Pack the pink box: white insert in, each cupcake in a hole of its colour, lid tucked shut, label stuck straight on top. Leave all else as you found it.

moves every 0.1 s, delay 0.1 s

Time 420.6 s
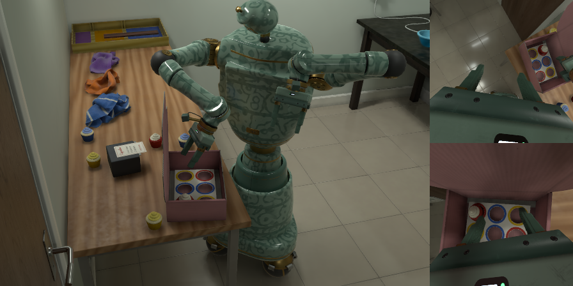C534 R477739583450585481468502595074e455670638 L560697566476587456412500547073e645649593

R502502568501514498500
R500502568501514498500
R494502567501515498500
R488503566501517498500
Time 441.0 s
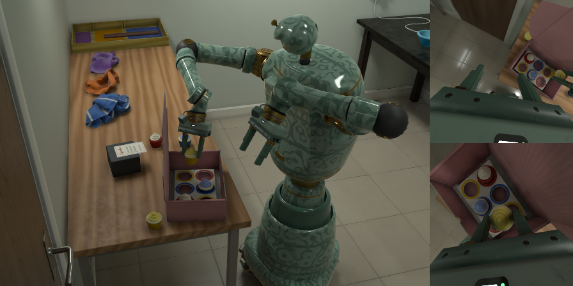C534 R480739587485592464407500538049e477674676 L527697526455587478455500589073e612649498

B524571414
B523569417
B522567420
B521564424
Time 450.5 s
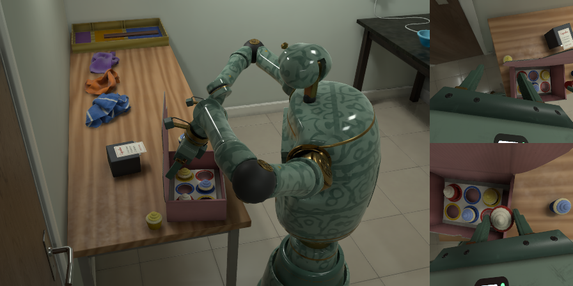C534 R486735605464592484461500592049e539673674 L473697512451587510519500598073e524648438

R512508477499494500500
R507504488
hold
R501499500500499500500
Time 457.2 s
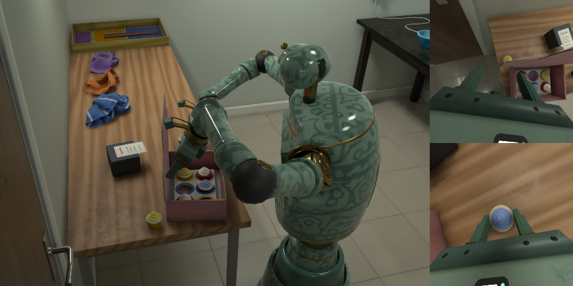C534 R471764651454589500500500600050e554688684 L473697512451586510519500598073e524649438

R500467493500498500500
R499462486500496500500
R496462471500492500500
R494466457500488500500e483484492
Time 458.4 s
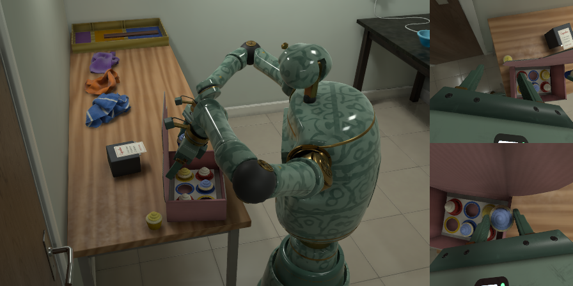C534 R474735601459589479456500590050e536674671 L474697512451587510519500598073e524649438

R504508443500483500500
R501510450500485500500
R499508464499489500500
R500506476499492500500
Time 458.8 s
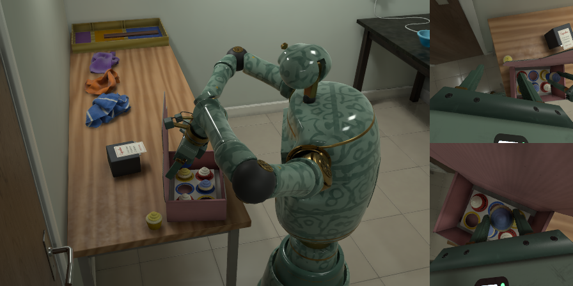C534 R476737580464589471437500578050e523675658 L473697512451586510519500598073e524649438

R500503488e494500491
hold
hold
hold
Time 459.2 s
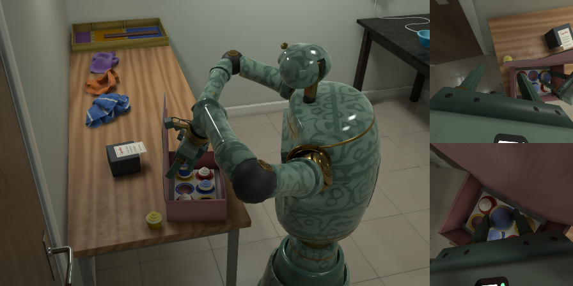C534 R476739570468589467430501571050e520676654 L473697512451586510519500598073e524648438

hold
hold
R501499501
hold
R500499501
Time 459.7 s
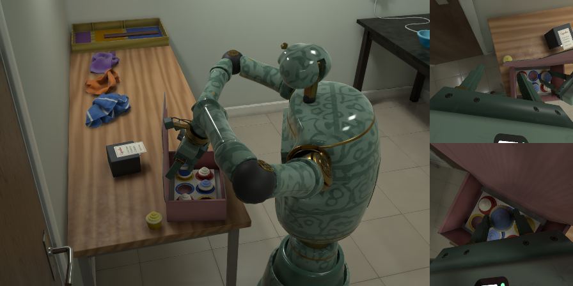C534 R476739571467589467430501571050e520676654 L473697512451587510519500598073e524649438

hold
hold
hold
R500508500
R500517499500499500500
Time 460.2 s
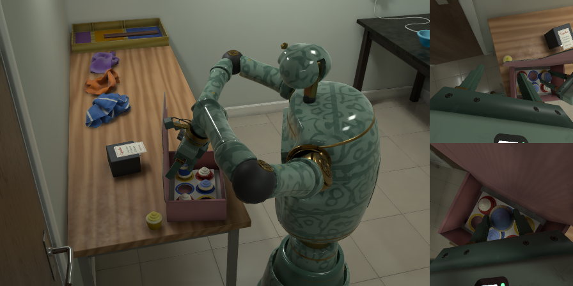C534 R476739571467589467430501572050e520676654 L473697512451586510519500598073e524649438

R500527499
R500532499
R501531499
R500525499
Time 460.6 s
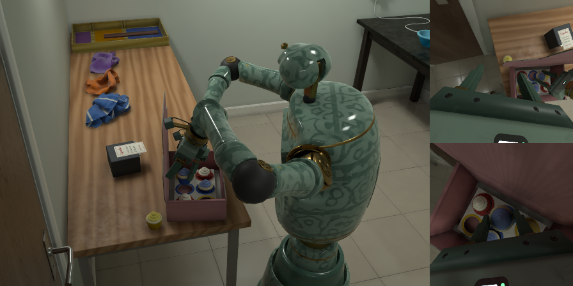C534 R475751571468589467429501571050e519682653 L473697512451587510519500598073e524649438

R500520500
R501517500
R501516500
R500513500
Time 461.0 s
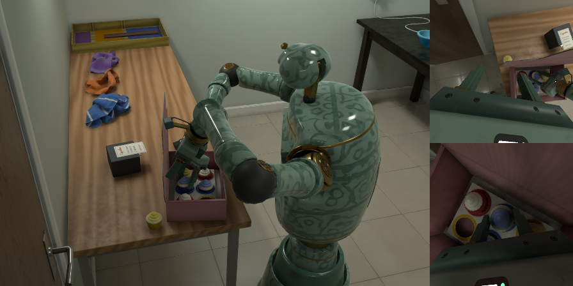C534 R476760571468589467429501571050e518688652 L473697512451586510519500598073e524649438

R500508500
R501502500500500500513
hold
hold
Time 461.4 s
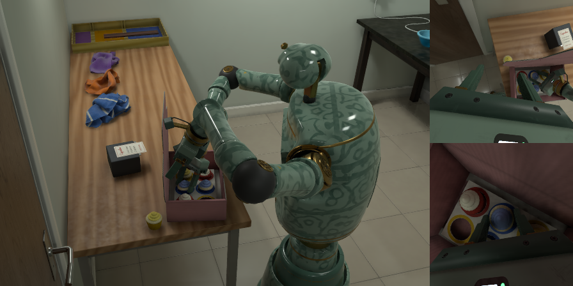C534 R475763570468589467429501571063e518691652 L473697512451586510519500598073e524649438

hold
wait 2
R500491500 L498504498500505500500
R500480500e500485502 L494509495500511500500
R500471500e501479503 L489516490500519500500
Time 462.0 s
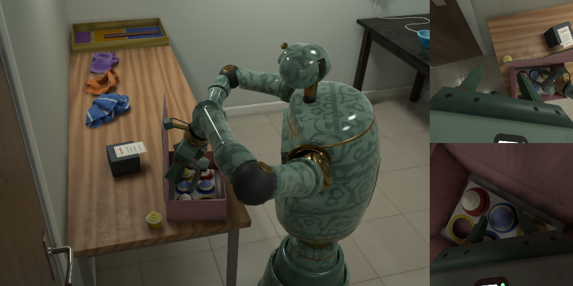C534 R475761571468589467430501571063e518690652 L473698512451587512523500597073e524649437

R501465500500500500511e503477505 L487521488499524500500
R502457503500503500500e505474505 L486524487499527500500
R504453507500507500500e507472507 L486524487499528500500
R506461514500515501500e510475511 L486523487500529500500
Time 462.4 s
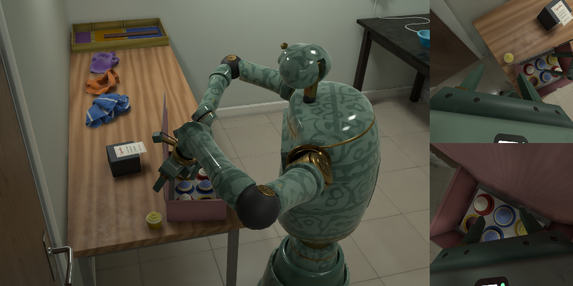C534 R476745571467589468432501573074e519681654 L467707507459587527555500583073e526659430

R509474522500522501500 L487522489500529500500
R511483526499526502500 L488519492499529501500
R512486528499528502500 L489517493499530501500
R512487527500527501500 L490515495499529500500
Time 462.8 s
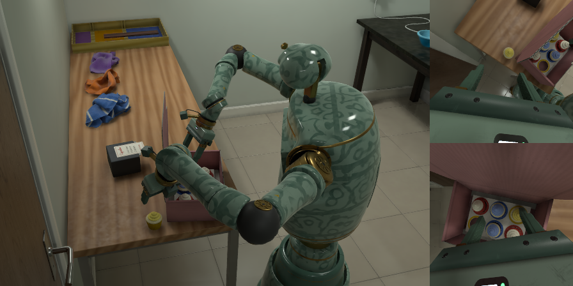C534 R480734580456587479457500590074e524673659 L462716503473587541584501554073e527667427

R511488524500525501500 L491515498499529500500
R509491519500520501500 L492517503499529500500
R506494514500514501500 L492521509499530500500
R503497508500507500500 L492527517499530500500
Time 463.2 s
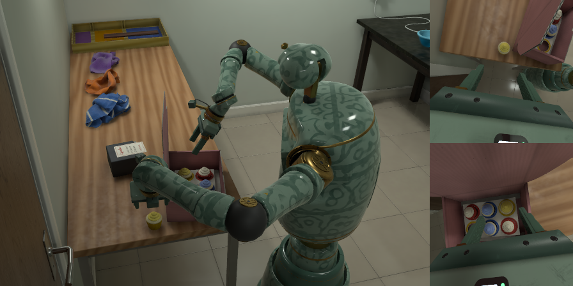C534 R483730589451587493486501599074e527669661 L458721502490588547598500520073e520669431

R501499503 L492531525499529501500e467503532
L492534530499529501500
L492534531500528501500
L493534530500526500500
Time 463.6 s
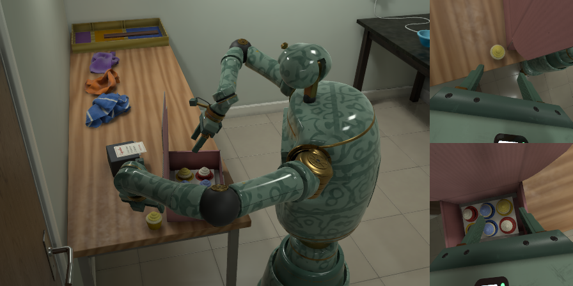C534 R484729591450587496492501600074e527668662 L454736513513588546596500473073e506671444

L493530527500524500500
L495522520499519501500
L497514513500512501500
L499507506500506501500
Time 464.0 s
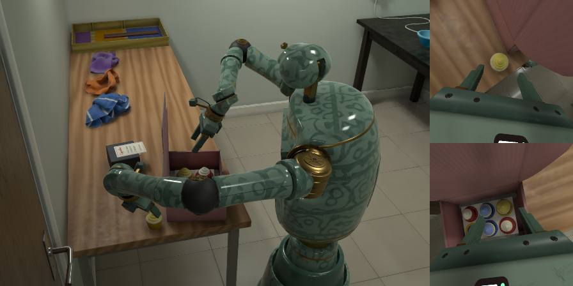C534 R484729591450587496492501600074e527668661 L451747523526588539583500445073e495678461

hold
hold
hold
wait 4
L503505502500500500497
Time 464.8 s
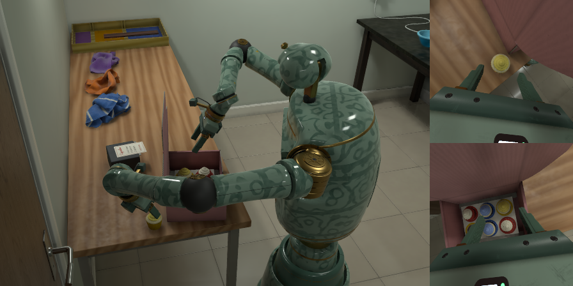C534 R484729591450587496492501600074e527668662 L451748524527588539582500442073e494679464

L504512505500500500496
L506519507500500499500
L506522509500500499497
L507522509
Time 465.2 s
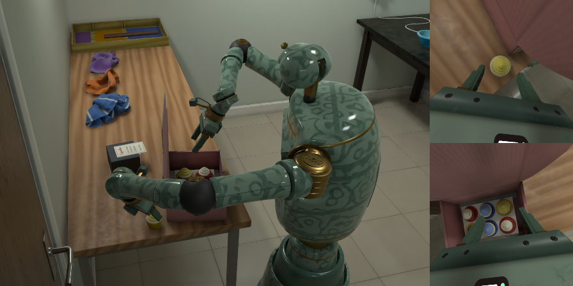C534 R484729591450587496492501600074e527668662 L453754526528588539582500442066e493682465

L506519508500500500497
L505515506
L504512505501500500497
L503507503
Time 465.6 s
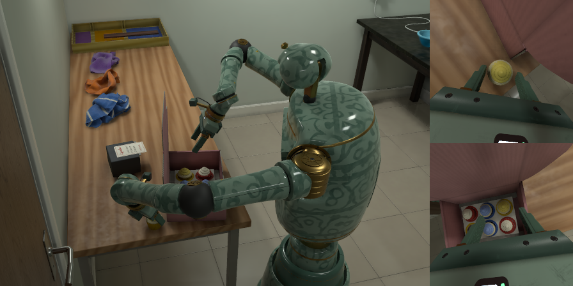C534 R484729591450587496492501600074e527668662 L455762529528588539582499442060e493686467

hold
hold
L500499500500500500497
L500499500499500500496
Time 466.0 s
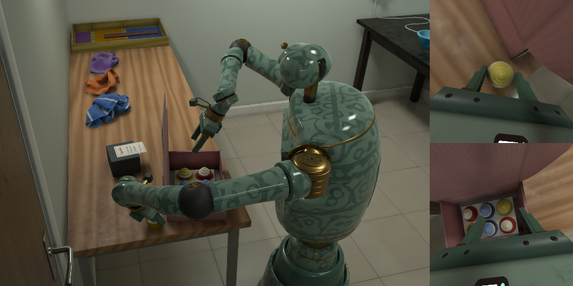C534 R484729591450587496492501600074e527668662 L455763530528588539582500442057e493688467

hold
L501499500500500501497
hold
L501499499500500500497
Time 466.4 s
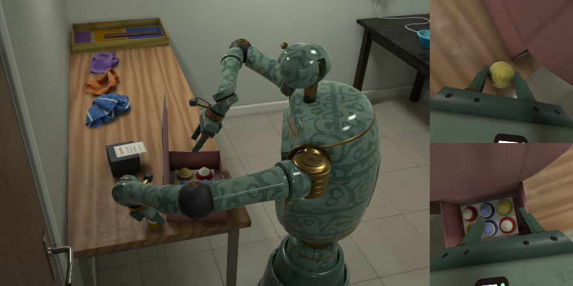C534 R484729591450587496492501600074e527668662 L455763530528588539582500442054e493687467

hold
hold
hold
L500500500500500500497
L500500500500500500509
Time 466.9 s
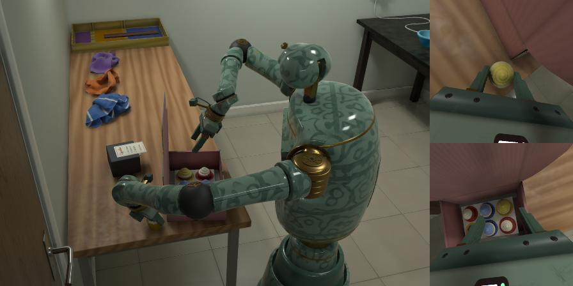C534 R484729591450587496492501600074e527668662 L455763530528588539582499442051e493687467

L501499500500500500497
hold
L500499500
hold
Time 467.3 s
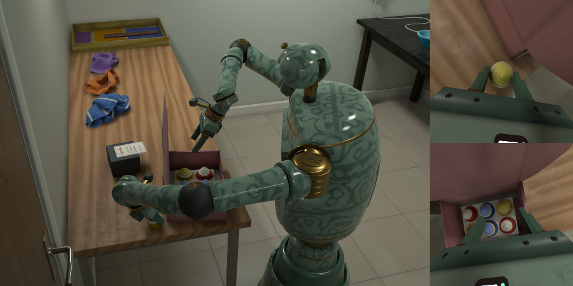C534 R484729591450587496492501600074e527668662 L455763530528588539582499442048e493687467

hold
hold
L498491496
L495480491500499500500
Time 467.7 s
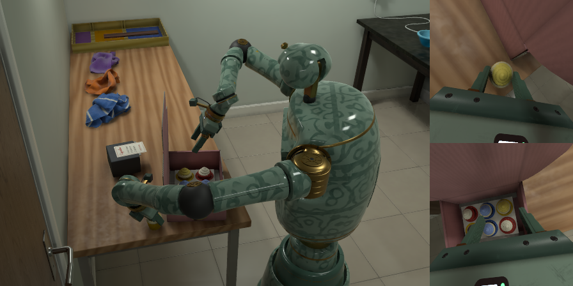C534 R484729591450587496492501600074e527668662 L455763530528588539582499442048e493687467

L492470484500496500500
L491465479500492500500
L494469474501484500500e513481471
L499478472501476500500
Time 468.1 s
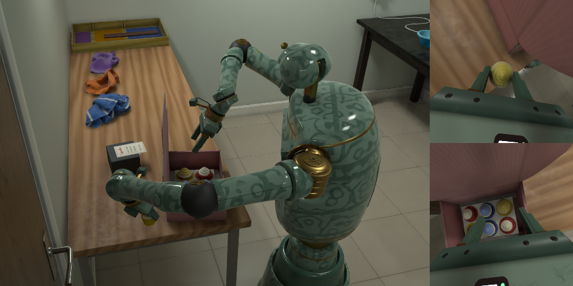C534 R484729591450587496492501600074e527668662 L452751522524588541586500449048e495682462

L503487472500472500500
L504491473500471500500
L504493474500471500500
L504494474500471500500
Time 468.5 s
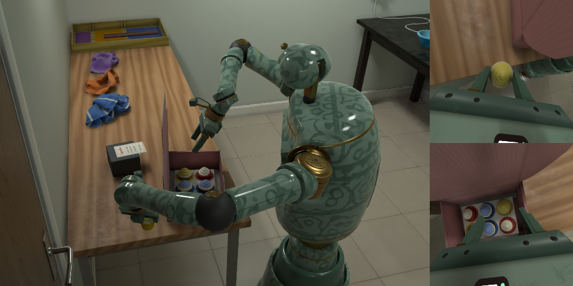C534 R484729591450587496492501600074e527668662 L453746511506588547599500487048e504677446

L505494474500471499500
L505494475501473499500
L503495479500478500500e522496481
L502497485500484500500e515496488
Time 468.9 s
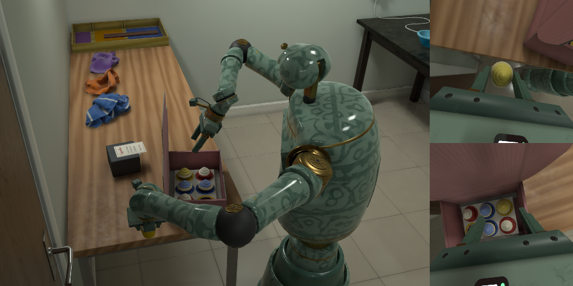C534 R484729591450587496492501600074e527668662 L454743500488587547596499526048e516676434

L501498493500492500500
L501500498500497499500
hold
hold
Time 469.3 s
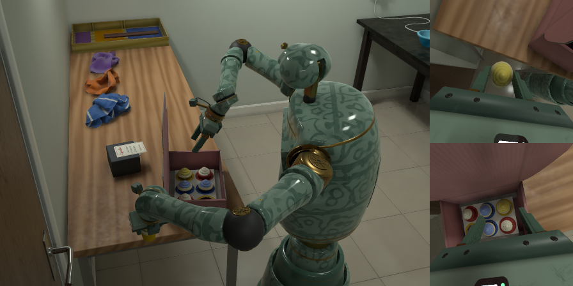C534 R484729591450587496492501600074e527668662 L454743498483588545593499537048e519675430

R501499500 L501499500
B497494505
B492485515
B486473526
B482464534
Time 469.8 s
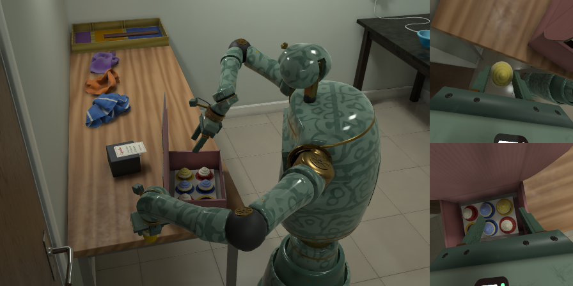C534 R485729590451587495490500600074e527668663 L457743497483588545592499538048e523675432

B479459539
B478456542
B479457541
B481462536
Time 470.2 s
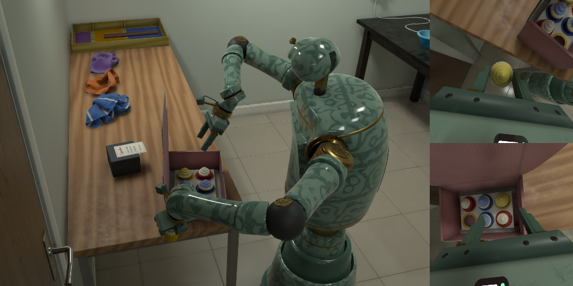C534 R492729594451587490480500598074e525668670 L474743498478588543588499548048e546675439

B485470529
B489479520
hold
hold
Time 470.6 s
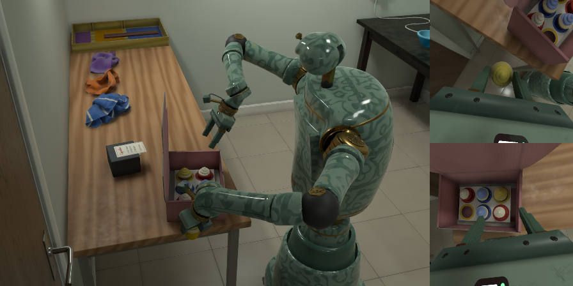C534 R496729597452587485471501596074e523668675 L487743500474588540583499555048e564675448

hold
hold
hold
hold
